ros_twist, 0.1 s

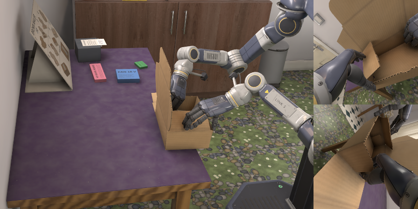R 580 -99 20, 50 1 -87, 6 100 4, 0, tips 14 41 123, 22 54 125, 5 52 124, -13 50 121, -27 50 109. L 521 113 87, 26 -9 -96, -96 -2 -26, 96, tips 14 9 124, 21 -101 126, 4 -102 126, -13 -103 122, -27 -98 105. Base. Camera 968 1250 876, -21 -83 -51, -98 21 7

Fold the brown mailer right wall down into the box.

right_twist: {linear: {x: 0.000, y: 0.011, z: 0.049}, angular: {x: -0.03, y: 0.04, z: -0.10}}
right_gripper: {position: 0.000}
right_thumb: {thumb_x: 0.000, thumb_y: 0.000, thumb_z: 0.000}
right_index: {index_x: 0.000, index_y: 0.000, index_z: 0.000}
right_middle: {middle_x: 0.000, middle_y: 0.000, middle_z: 0.000}
right_ring: {ring_x: 0.000, ring_y: 0.000, ring_z: 0.000}
right_little: {little_x: 0.000, little_y: 0.000, little_z: 0.000}
left_twist: {linear: {x: 0.001, y: -0.040, z: -0.003}, angular: {x: 0.52, y: -0.01, z: 0.00}}
left_gripper: {position: 0.092}
left_thumb: {thumb_x: 0.000, thumb_y: 0.000, thumb_z: 0.000}
left_index: {index_x: 0.000, index_y: 0.000, index_z: 0.000}
left_middle: {middle_x: 0.000, middle_y: 0.000, middle_z: 0.000}
left_ring: {ring_x: 0.000, ring_y: 0.000, ring_z: 0.000}
left_little: {little_x: 0.000, little_y: 0.000, little_z: 0.000}
cmd_vel: {linear: {x: 0.000, y: 0.000}, angular: {z: 0.00}}
